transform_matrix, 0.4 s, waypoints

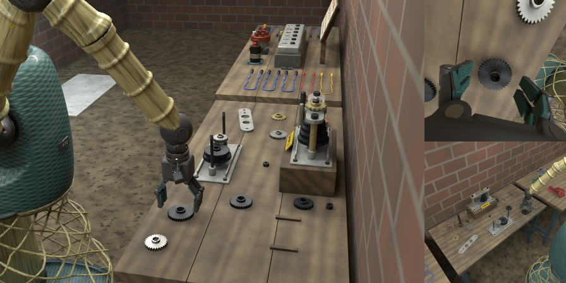R 611 -118 39, -2 1 -100, -100 -1 2, 91. Base. Camera 971 -1181 784, -21 87 -44, 97 23 -3
matrix: 0.006 -1.000 -0.015 0.611 -1.000 -0.006 0.006 -0.118 -0.006 0.015 -1.000 0.039; gripper: 0.091
base: 0.000 0.000 0.000

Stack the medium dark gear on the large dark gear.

matrix: 0.006 -1.000 -0.015 0.611 -1.000 -0.006 0.005 -0.118 -0.006 0.015 -1.000 0.016
